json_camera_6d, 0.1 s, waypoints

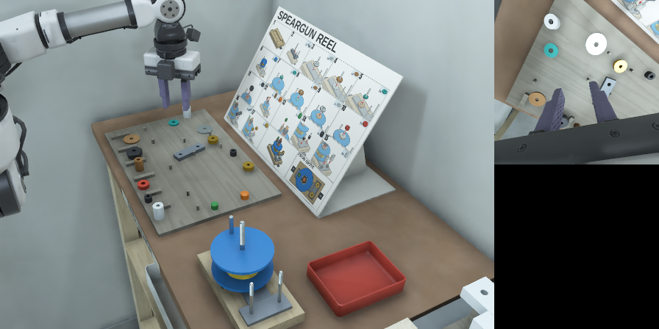R -160 -138 1129, 0 82 57, 96 15 -22, 37. Base. Camera 1503, 0 -81 -58
{"arm": {"position": [-0.160, -0.138, 1.129], "rotation": [0.263, -0.553, 0.790, 0.965, 0.150, -0.217], "gripper": 0.037}, "base": [0.000, 0.000, 0.000]}

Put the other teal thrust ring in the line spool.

{"arm": {"position": [-0.181, -0.152, 1.176], "rotation": [0.258, -0.560, 0.787, 0.966, 0.151, -0.209], "gripper": 0.037}, "base": [0.000, 0.000, 0.000]}
